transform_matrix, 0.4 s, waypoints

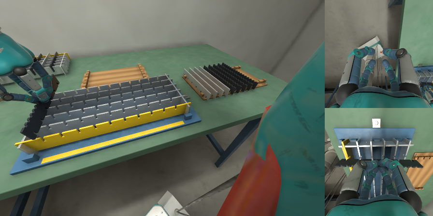R 483 -1 101, 7 -4 -100, 34 -94 6, 3, tips 0 -8 122, 8 0 123, 0 8 123, -8 0 122. L 381 373 165, 0 0 -100, 97 24 0, 27, tips 0 20 123, 20 0 123, 0 -20 123, -20 0 123. Base. Head -44 44. Camera 135 -57 269, 52 -50 -69, -70 -72 0
right matrix: 0.939 0.337 0.071 0.483 0.340 -0.940 -0.035 -0.001 0.055 0.058 -0.997 0.101; gripper: 0.003; thumb: 0.000 -0.008 0.122; index: 0.008 0.000 0.123; middle: 0.000 0.008 0.123; ring: -0.008 0.000 0.122
left matrix: -0.240 0.971 -0.001 0.381 0.971 0.240 -0.003 0.373 -0.003 -0.002 -1.000 0.165; gripper: 0.027; thumb: 0.000 0.020 0.123; index: 0.020 0.000 0.123; middle: 0.000 -0.020 0.123; ring: -0.020 0.000 0.123
base: 0.000 0.000 0.000
head: -0.769 0.767

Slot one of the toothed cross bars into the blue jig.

right matrix: 0.939 0.338 0.067 0.483 0.340 -0.940 -0.036 -0.001 0.051 0.056 -0.997 0.093; gripper: 0.000; thumb: 0.000 0.009 0.110; index: -0.018 0.000 0.101; middle: 0.000 -0.020 0.101; ring: 0.019 0.000 0.103
left matrix: -0.232 0.973 0.001 0.381 0.973 0.232 -0.003 0.372 -0.004 0.000 -1.000 0.165; thumb: 0.000 0.021 0.123; ring: -0.020 0.000 0.124
